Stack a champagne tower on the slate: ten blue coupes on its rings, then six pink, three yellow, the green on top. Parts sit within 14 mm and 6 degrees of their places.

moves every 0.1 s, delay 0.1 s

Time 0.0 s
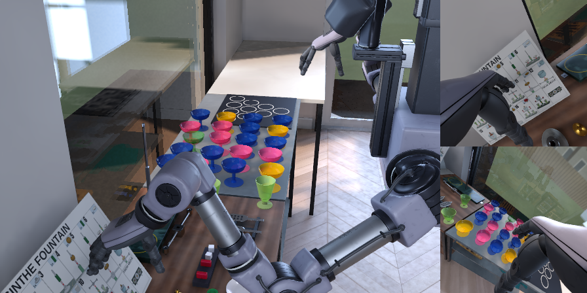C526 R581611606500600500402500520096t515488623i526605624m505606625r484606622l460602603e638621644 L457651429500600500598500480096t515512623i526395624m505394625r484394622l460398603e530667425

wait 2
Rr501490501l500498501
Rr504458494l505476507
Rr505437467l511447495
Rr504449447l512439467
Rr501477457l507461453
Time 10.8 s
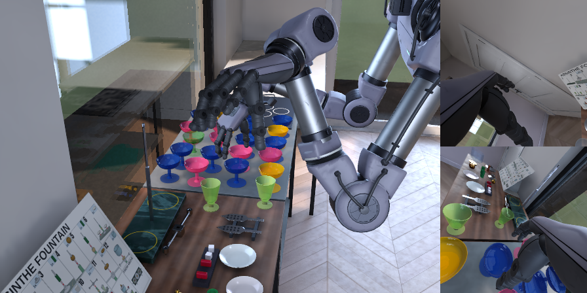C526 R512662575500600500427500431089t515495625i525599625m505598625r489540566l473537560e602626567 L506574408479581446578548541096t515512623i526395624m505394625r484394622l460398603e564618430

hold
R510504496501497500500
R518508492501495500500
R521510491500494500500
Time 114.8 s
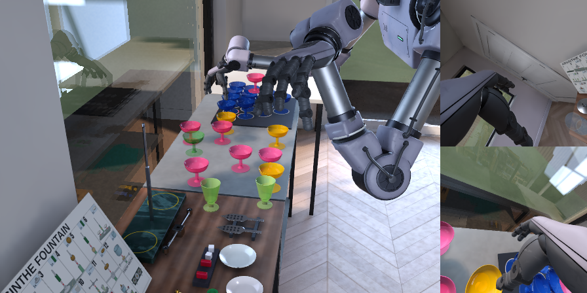C526 R496656682500600500432500573088t515495624i525598625m505598625r489540566l473537559e591612637 L528573424489581443570548554096t515512623i526395624m505394625r484394622l460398603e582618456

R466513454500496500500
R466513454500497500500
R467513456500497500500
R471512460500496500500
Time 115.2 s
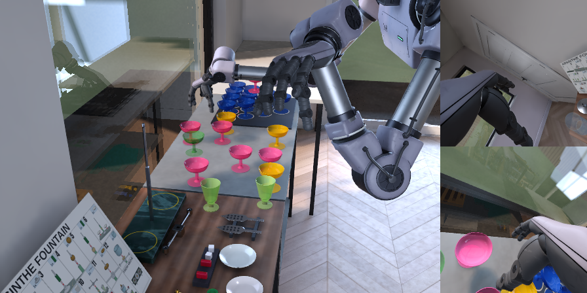C526 R482662664500600500428500570088t515495624i525598625m505598625r489540566l473537559e578614621 L528573424489581443569548554096t515512623i526395624m505394625r484394622l460398603e582618456

R476509468
R484506478500498500500
R492504489
R497502496500499501500
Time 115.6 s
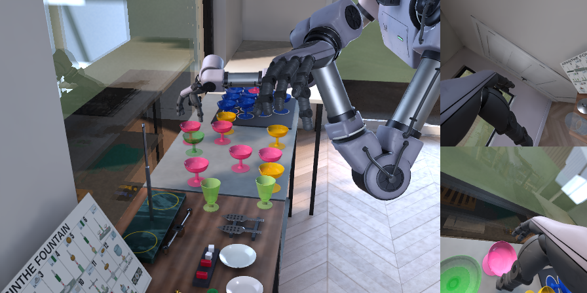C526 R473665652501600500426501567088t515495624i525598625m505598625r489540566l473537559e569611611 L528573424489581443570548554096t515512623i526395624m505394625r484394622l460398603e582618456

hold
hold
R500513501
R501526501t500504500i500497500m500498500
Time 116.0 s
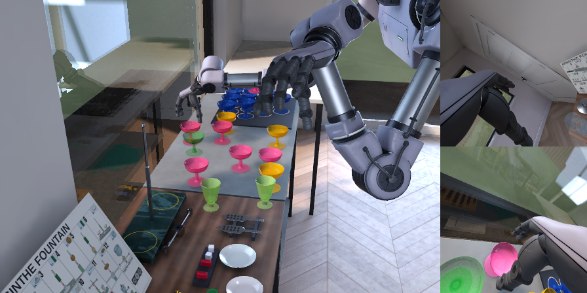C526 R472666651500600500425500567088t515495624i525598625m505598625r489540566l473537559e569611611 L528573424489581443570548554096t515512623i526395624m505394625r484394622l460398603e582618455

R501528500t500508500i499494500m500495500
R500519500i499494500m500495500
R499509501t499507500i499494500m500495500
Rt499507500i499494500m500495500
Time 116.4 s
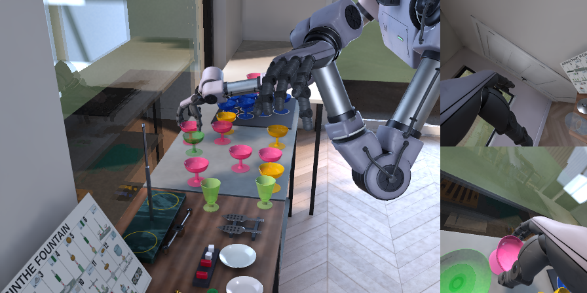C526 R473676651500600500425500567075t515503624i525592625m505594625r489540566l473537559e567609610 L528573424489581443570548554096t515512623i526395624m505394625r484394622l460398603e582618455

Rt500507500i499494500m500495500
Rt500506500i499494500m500495500
Rt500501500i500499500m500495500
Rt500505501i500497501m500499500
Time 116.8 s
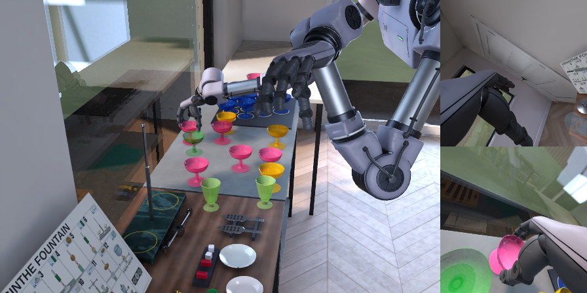C526 R473676651500600500425500567067t515507624i524588625m505589625r489540566l473537559e566609610 L528573424489581443570548554096t515512623i526395624m505394625r484394622l460398603e582618455

Rt501511501i500495501m500497500r500500498l500500499
Rt501517499i499492500m500495499r500500497l500500497
Rt501517499i499491500m500493499
R500498500t501515499r500500497
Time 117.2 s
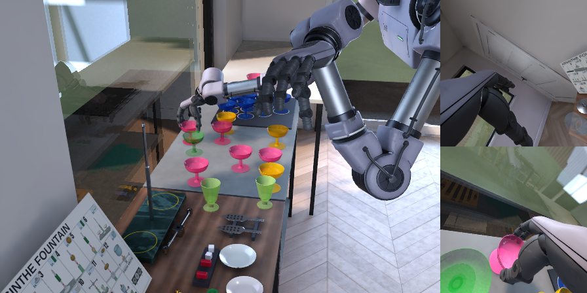C526 R473676652500600500425500567065t515509624i524588625m505589625r489540564l473537557e566609610 L528573424489581443570548554096t515512623i526395624m505394625r484394622l460398603e582618455

R500490500r500500497l500500498
R500480500i499491500l500500498
R500469500r500500497l500500498
R500465500l500501498
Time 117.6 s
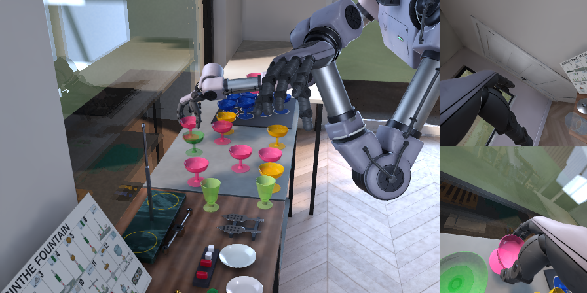C526 R473670652500600500425500567064t515509624i524588625m505589625r489540561l473537555e568610610 L528573424489581443570548554096t515512623i526395624m505394625r484394622l460398603e582618455

R500474500
R500491500500500499500r500501498l500501498
hold
hold
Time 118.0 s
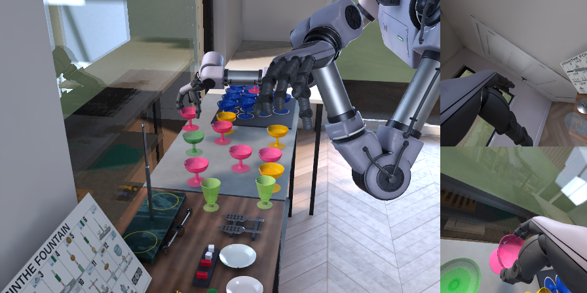C526 R473662652500600500426500567064t515509624i524588625m505589625r488541558l473539553e569611611 L528573424489581443570548554096t515512623i526395624m505394625r484394622l460398603e582618455

Rr500501499l500501499
R500500499
R503497506
R510493518r500501499l500501499
R517488533
R523485543
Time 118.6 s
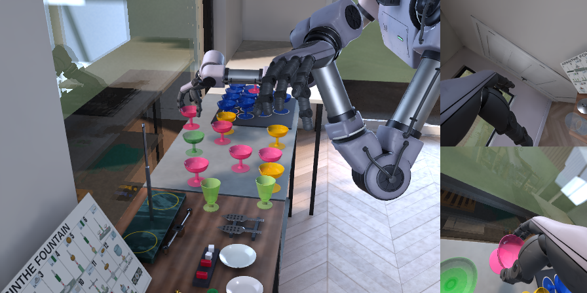C526 R474661655500600500425500567064t515509624i524588625m505589625r488542556l472540551e571611613 L528573424489581443570548554096t515512623i526395624m505394625r484394622l460398603e582618455

R526485549
R528487550
R528490551
R529492553
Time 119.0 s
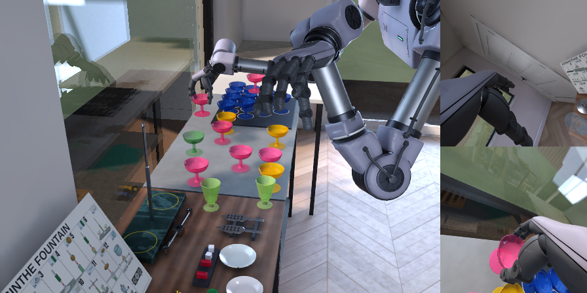C526 R486655676500600500425500567064t515509624i524588625m505589625r488543556l472540551e582611632 L528573424489581443570548554096t515512623i526395624m505394625r484394622l460398603e582618455

R528495552
R528495552
R529497552
R529497553
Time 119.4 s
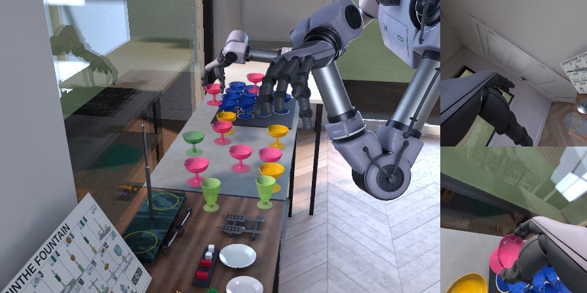C526 R497653695500600500425500567064t515509624i524588625m505589625r488543556l472540551e589607643 L528573424489581443570548554096t515512623i526395624m505394625r484394622l460398603e582618455

R528497552
R528497552
R527498549
R525499545
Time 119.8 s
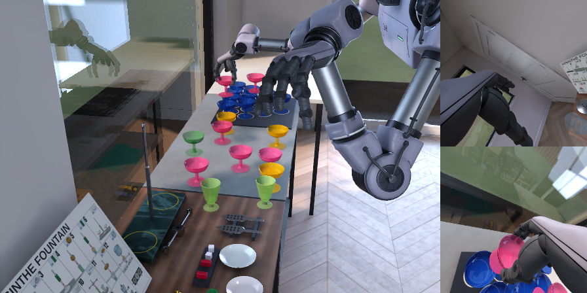C526 R510651719500600500425501567064t515509624i524588625m505589625r488543556l472540551e595597657 L528573424489581443570548554096t515512623i526395624m505394625r484394622l460398603e582618455

R521503535
R517510524
R513514514t501507500i500495500m500496500
R507514505t499500500i500499500m500499500
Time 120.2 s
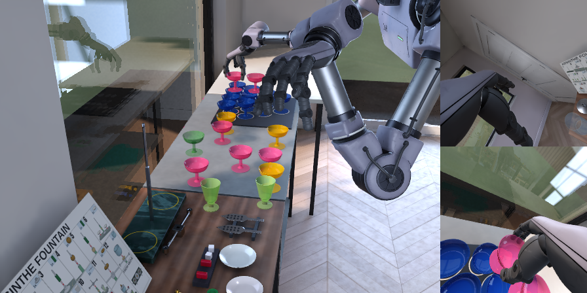C526 R519654732500600499425500567064t515509624i524588625m505589625r488543556l472540551e593593659 L528573424489581443570548554096t515512623i526395624m505394625r484394622l460398603e582618455

R503509502t500499500i500501500m500501500
R501505500m500501500
Rt501500500i500501500m500501500
Ri500501500m500501500
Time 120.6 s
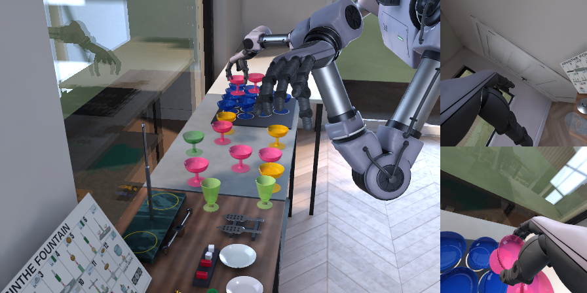C526 R520657733500600500425500567068t514507624i524589625m505590625r488543556l472540551e592593659 L528573424489581443570548554096t515512623i526395624m505394625r484394622l460398603e582618455

Rt500495500i500505500m500505500
Rt500489500i501509500m500508500r500498505l500499504
Rt500491500i501506500m500506500r500499505
Rt500495500i500502500m500502500r500499505l500499504
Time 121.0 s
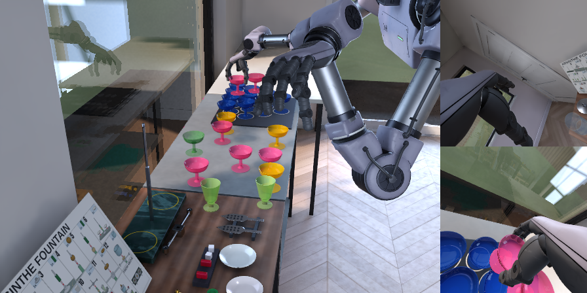C526 R520657733500600500425500567078t515502624i525594625m505595625r488542557l472540551e592593659 L528573424489581443570548554096t515512623i526395624m505394625r484394622l460398603e582618455

Ri500499500m500499500r500499505l500499504
Ri500499500r500499505l500499504
Rt500501500r500499504l500499504
hold
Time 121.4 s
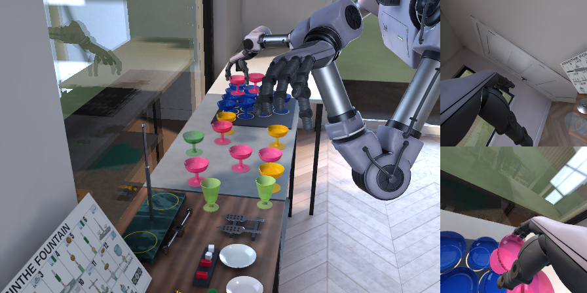C526 R520657733500600500425500567085t515497624i525596625m505597625r489540564l473538557e592593659 L528573424489581443570548554096t515512623i526395624m505394625r484394622l460398603e582618455

hold
hold
R500493500
R500484500
R501475499
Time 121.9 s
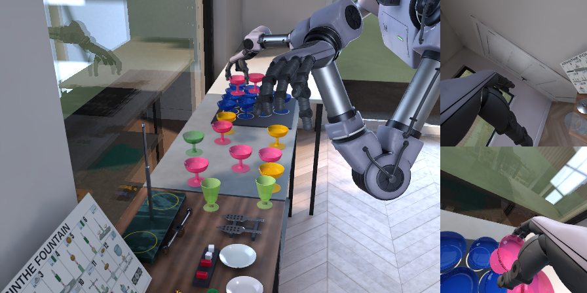C526 R520656733500600500426500567083t515498624i525596625m505596625r489540566l473538559e593593659 L528573424489581443570548554096t515512623i526395624m505394625r484394622l460398603e582618455

R501472493500499500500t500498500i500501500m500501500
R498481475500492500500t500497500i500502500m500502500
R495493457500485500500i500502500
R495501446499481500500
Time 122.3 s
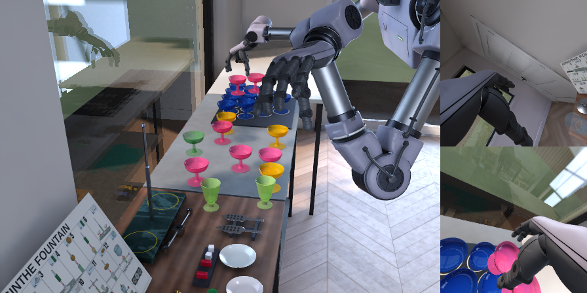C526 R520646729500600501423500563086t515496624i525597625m505597625r489540566l473538559e603591663 L528573424489581443570548554096t515512623i526395624m505394625r484394622l460398603e582618455

R496502444499481500500m500501500
R497503444499481500500
R498505443499480500500
R499507444499480500500
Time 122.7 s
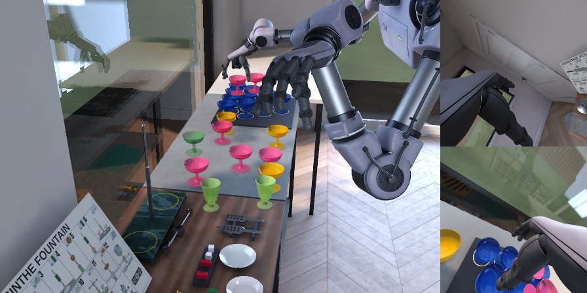C526 R518647706501600501409500541089t515495624i525598625m505599625r489540566l473538559e616591666 L528573424489581443570548554096t515512623i526395624m505394625r484394622l460398603e582618455

R500508444499480501500
R502509443499480501500
R504509443499480500500
R505510443499480500500
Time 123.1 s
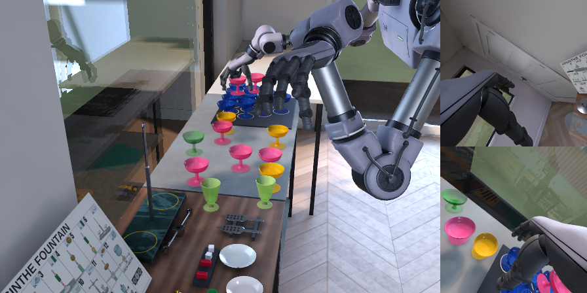C526 R518650683500600501401500514089t515495624i525598625m505599625r489540566l473538559e622592665 L528573424489581443570548554096t515512623i526395624m505394625r484394622l460398603e582618455

R506510445499481500500
R508510445499481500500
R509509445499481500500
R511510444499480500500
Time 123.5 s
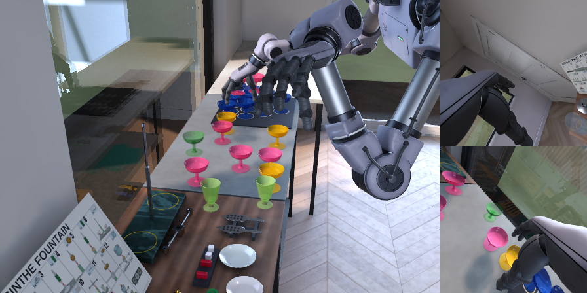C526 R521654660500600501401500486089t515495624i525598625m505599625r489540566l473538559e626600659 L528573424489581443570548554096t515512623i526395624m505394625r484394622l460398603e582618455

R512509446500481500500
R514509445500481500500
R515509447499481499500
R516510446499480499500
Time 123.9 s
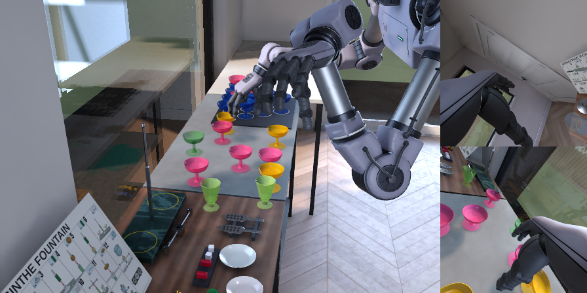C526 R526658636500600501409500459089t515495624i525598625m505599625r489540566l473538559e628610648 L528573424489581443570548554096t515512623i526395624m505394625r484394622l460398603e582618456

R517509447500481500500
R519509448500481500500
R520509450499481499500
R520509451499481499500
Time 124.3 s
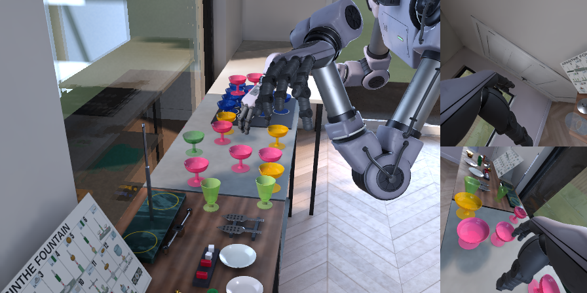C526 R533662614500600501423500436089t515495624i525598625m505599625r489540566l473538559e630621630 L528573424489581443570548554096t515512623i526395624m505394625r484394622l460398603e582618456

R520508455500481500500
R517506465500484500500
R512504476500489499500
R506502487499494499500
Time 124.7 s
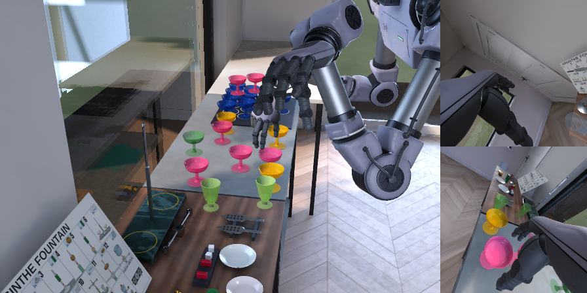C526 R541665596499600501443500418089t515495624i525598625m505599625r489540566l473538559e632628610 L528573424489581443570548554096t515512623i526395624m505394625r484394622l460398603e582618455

hold
hold
R500500500500500500500
hold
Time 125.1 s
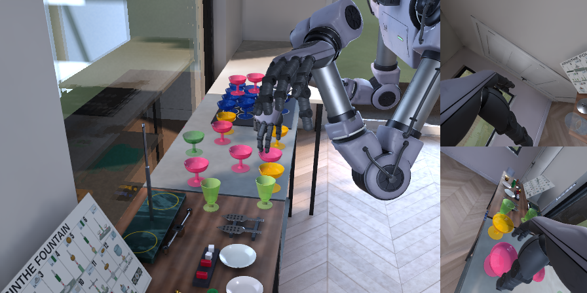C526 R542665593500600500447500415089t515495624i525598625m505599625r489540566l473538559e631628606 L528573424489581443570548554096t515512623i526395624m505394625r484394622l460398603e582618455

hold
R500514500
R499527500t500502500i500498500m500498500
R500527500t500505500i499495500m500495500
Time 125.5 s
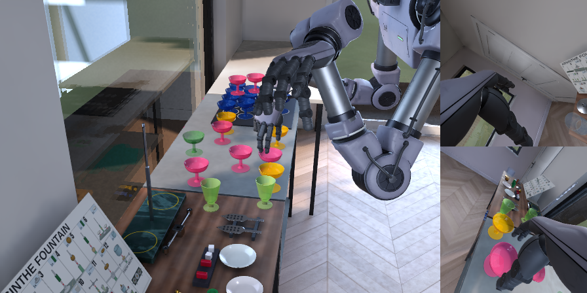C526 R542667593500600500447500415089t515495624i525598625m505599625r489540566l473538559e632628606 L528573424489581443570548554096t515512623i526395624m505394625r484394622l460398603e582618455

R500518500t500505500i499495500
R500509500t500505500i500495500m500495500
Rt500505500i500495500m500495500
R500500500t500505500i500495500m500495500
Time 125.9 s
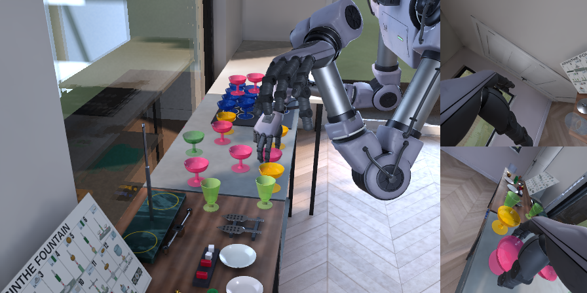C526 R542676592500600500447500415076t515501624i525592625m505593625r489540566l473538559e632629604 L528573424489581443570548554096t515512623i526395624m505394625r484394622l460398603e582618455

Rt500505500i500495500m500495500
Rt500505500i499495500m500495500
Rt500499500i500500501m500495500
Rt500505500i500498500m500498500
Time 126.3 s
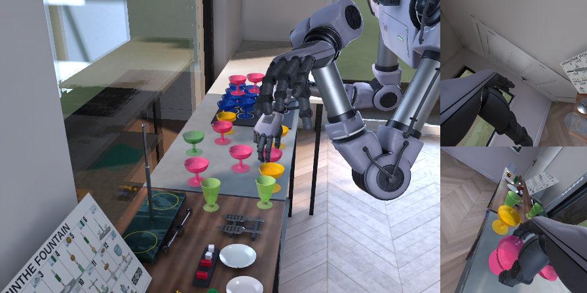C526 R542676592500600500447500415068t515504624i524587625m505588625r489540566l473538559e632629604 L528573424489581443570548554096t515512623i526395624m505394625r484394622l460398603e582618455

Rt501512500i500495500m500497499r500500497l500500498
Rt501518500i499492500m500495499
R500499500t501516500m500494499r500500497l500500497
R500490500t500515500i499491500m500491500r500500497
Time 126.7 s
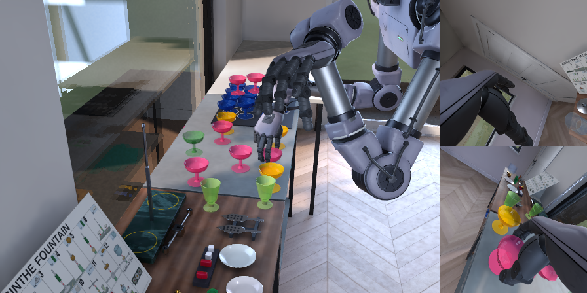C526 R542676592500600500447500415066t515507624i524587625m505588625r489540563l473538558e632629604 L528573424489581443570548554096t515512623i526395624m505394625r484394622l460398603e582618455

R500480500m500491499l500500498
R500469501r500500497l500500498
R500465501
R500476500t501515499r500501497l500500498
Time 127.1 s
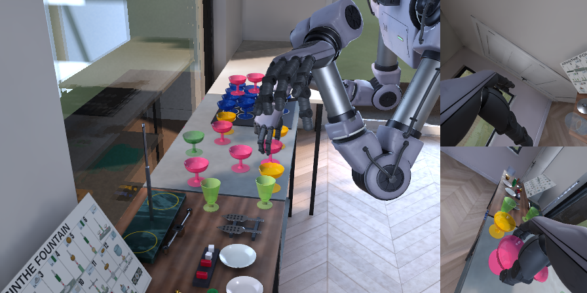C526 R542666593500600500447500415065t515507624i524587625m505587625r489540560l473538555e632628606 L528573424489581443570548554096t515512623i526395624m505394625r484394622l460398603e582618455

R500490500
Rr500501498l500501498
R499500500
Rr500501499l500501498
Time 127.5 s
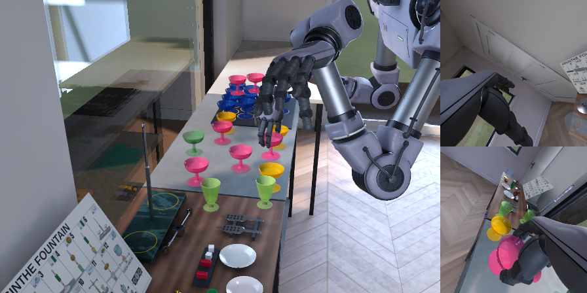C526 R542662593500600500447500415065t515507624i524587625m505587625r488541557l473539553e631628607 L528573424489581443570548554096t515512623i526395624m505394625r484394622l460398603e582618455

R499498501
R497489509500503500500
R493479519500506500500r500501499l500501499
R488479535500508500500
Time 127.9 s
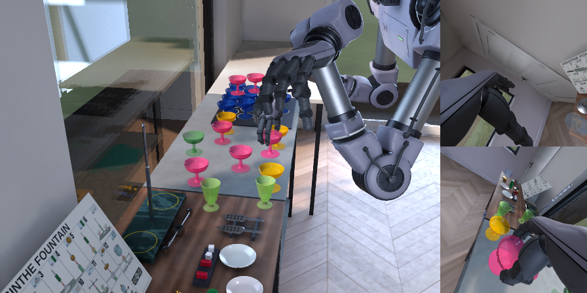C526 R541659595500600500445500417065t515507624i524587625m505587625r488542557l472539551e631628609 L528573424489581443570548554096t515512623i526395624m505394625r484394622l460398603e582618455

R485486547500509500500
R485493555500509500500
R485496558500509500500
R487497557500509500500
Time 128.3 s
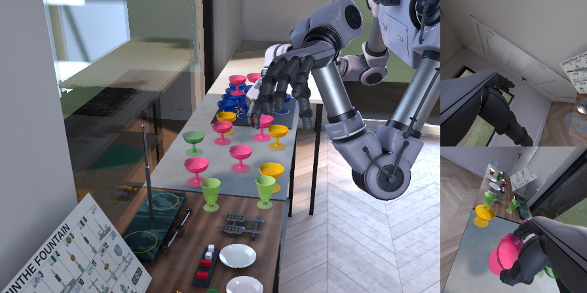C526 R536654614500600500435500424065t515507624i524587625m505587625r488543556l472540551e629618637 L528573424489581443570547554096t515512623i526395624m505394625r484394622l460398603e582618455

R488498558500509501500
R490498559500510501500
R492498558500510500500
R494498559500509500500
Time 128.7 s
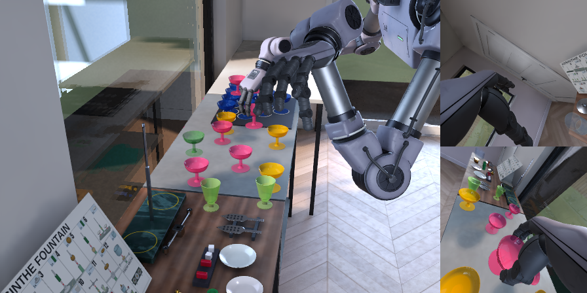C526 R531653642500600500424500435065t515507624i524587625m505587625r488543556l472540551e628593664 L528573424489581443570548554096t515512623i526395624m505394625r484394622l460398603e582618455

R496498559501509500500
R498498559501509500500
R499498559500509500500
R501498558500509500500
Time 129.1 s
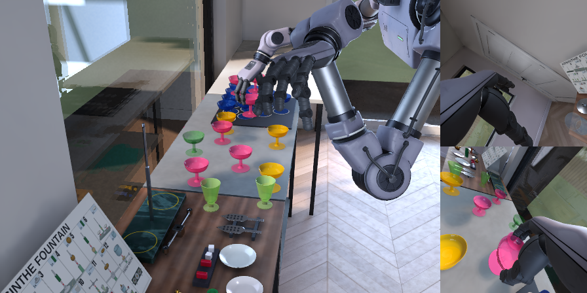C526 R530652666500600500416500445065t515507624i524587625m505587625r488543556l472540551e625578672 L528573424489581443570548554096t515512623i526395624m505394625r484394622l460398603e582618455

R503498559501509500500
R505499559501510500500
R507498559500510500500
R508498558500509500500
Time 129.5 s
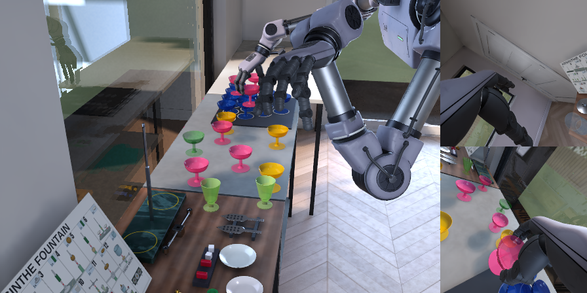C526 R531651688500600500410500456065t515507624i524587625m505587625r488543556l472540551e623574674 L528573424489581443570548554096t515512623i526395624m505394625r484394622l460398603e582618455

R510499557501509500500
R510501550501508500500
R510502546501506500500
R505507535501503500500
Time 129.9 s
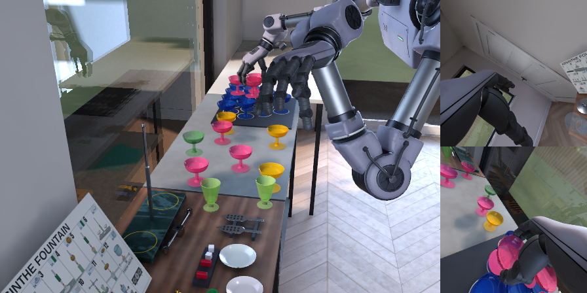C526 R535651710500600500406500467065t515507624i524587625m505587625r488543556l472540551e618576674 L528573424489581443570548554096t515512623i526395624m505394625r484394622l460398603e582618455

R502513525t501511500i500494500m500494499
R500515513t500504500i500498500m500498500
R499512506t500499500i500501500m500501500
R499507502
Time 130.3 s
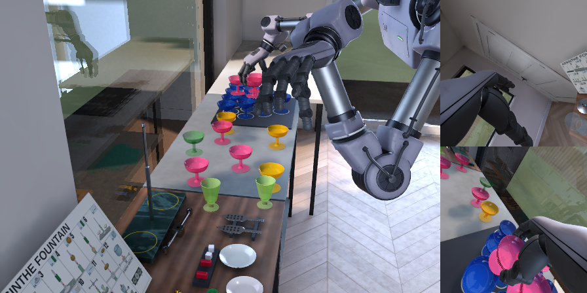C526 R536656719499600500405499469066t515506624i524587625m505588625r488543556l472540551e606582669 L528573424489581443570548554096t515512623i526395624m505394625r484394622l460398603e582618455

R499503500i500501500m500501500
Rt500499500i500501500m500501500
Rt500497500i500503500m500503500
Rt500493500i501507500m500506500r500499503l500499502
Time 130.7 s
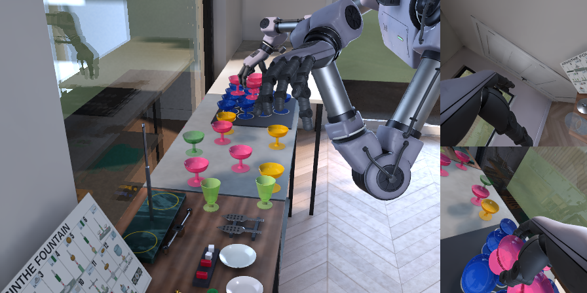C526 R536657720500600501405500469070t514504624i524589625m505590625r488543556l472540551e604583668 L528573424489581443570548554096t515512623i526395624m505394625r484394622l460398603e582618455

Rt500492500i501507500m500506500r500499505l501498505
Rt501495500i500504500r500499505l501498507
Rr500499506
Rr500499505l500500504
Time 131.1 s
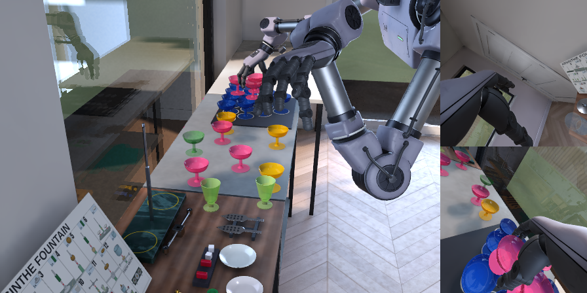C526 R536657720500600501405500469084t515497624i525596625m505596625r488542561l473538556e604583668 L528573424489581443570548554096t515512623i526395624m505394625r484394622l460398603e582618455

Rr500499504l500500502
hold
hold
R500493500
R500484500
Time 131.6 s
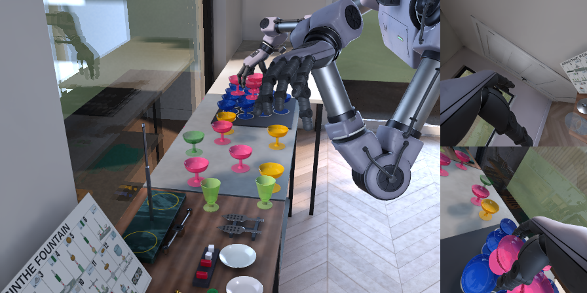C526 R536657720500600501405500469084t515497624i525596625m505596625r489540566l473538559e604583668 L528573424489581443570548554096t515512623i526395624m505394625r484394622l460398603e582618455

R500475499
R498473493i500501500m500501500
R490481476499499500500t500498500i500502500m500503500
R482493458499498500500i500502500
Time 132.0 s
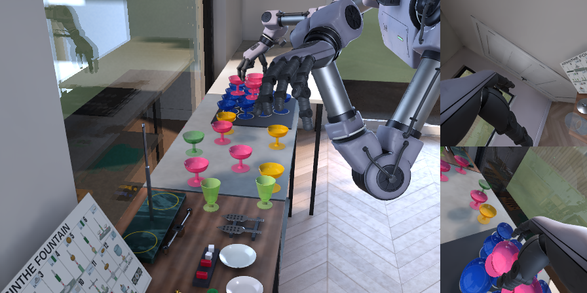C526 R536648719500600501405500469084t515497624i525596625m505596625r489540566l473538559e611578672 L528573424489581443570548554096t515512623i526395624m505394625r484394622l460398603e582618455

R479501446499497500500
R480503444499496500500
R480504445499496500500
R481506444500496500500
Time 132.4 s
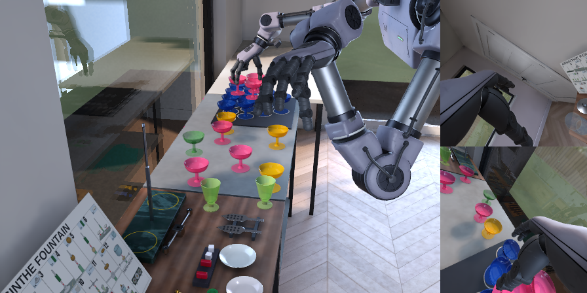C526 R528647699501600500406501465089t515495624i525598625m505599625r489540566l473538559e618576674 L528573424489581443570548554096t515512623i526395624m505394625r484394622l460398603e582618455

R484509444500497501500
R486510444500497501500
R487511444499496500500
R488511443499496500500
